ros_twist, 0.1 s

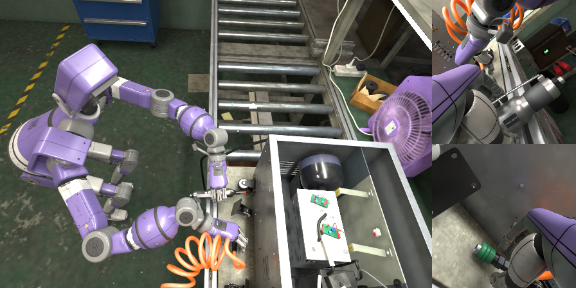R 706 -431 793, 31 -40 -86, 93 -4 36, 35, tips 15 22 124, 21 72 125, 4 72 125, -12 72 122. L 643 -241 789, 8 -20 -98, -7 98 -21, 51, tips 15 -14 125, 21 -80 125, 4 -79 125, -12 -80 122. Camera 599 -615 1689, 4 56 -83, 100 0 5

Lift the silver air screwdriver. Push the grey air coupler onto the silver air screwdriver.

right_twist: {linear: {x: 0.010, y: -0.005, z: -0.022}, angular: {x: 0.00, y: 0.00, z: 0.00}}
right_gripper: {position: 0.028}
right_thumb: {thumb_x: 0.001, thumb_y: 0.017, thumb_z: 0.000}
right_index: {index_x: 0.000, index_y: -0.019, index_z: 0.000}
right_middle: {middle_x: 0.000, middle_y: -0.022, middle_z: 0.000}
right_ring: {ring_x: 0.000, ring_y: -0.028, ring_z: 0.000}
left_twist: {linear: {x: 0.004, y: -0.005, z: -0.016}, angular: {x: 0.00, y: 0.00, z: 0.00}}
left_gripper: {position: 0.043}
left_thumb: {thumb_x: 0.001, thumb_y: -0.013, thumb_z: 0.000}
left_index: {index_x: 0.000, index_y: 0.027, index_z: 0.000}
left_middle: {middle_x: 0.000, middle_y: 0.027, middle_z: 0.000}
left_ring: {ring_x: 0.000, ring_y: 0.027, ring_z: 0.000}
